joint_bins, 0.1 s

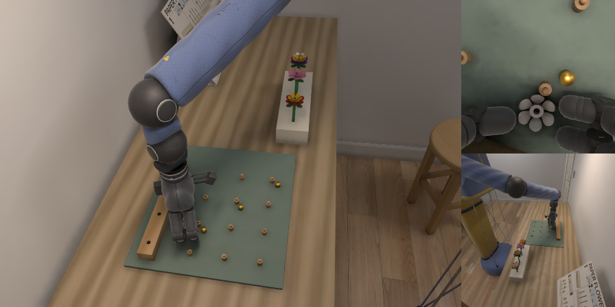R joints 76 4 -106 70 -69 -7 36, 784 115 21, -1 -1 -100, -50 87 0, 36, tips 0 -31 159, 15 27 160, -15 27 160. Torso joints 901. Base. Camera 427 575 817, 31 -63 -71, -92 -38 -6

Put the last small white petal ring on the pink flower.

128 128 128 128 128 128 128 47 128 128 128 128 127 128 128 127 128 128 128 128 128
